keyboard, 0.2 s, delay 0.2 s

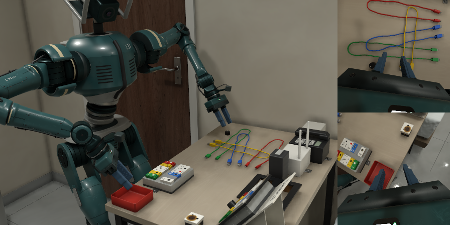R -159 564 1048, 57 82 5, 7 1 -100, 50. L 226 602 1613, 39 86 -34, -67 1 -74, 37. Base. Camera 691, -2 32 95, 100 6 0

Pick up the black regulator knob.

L> d3 f12 w22 i1 q4
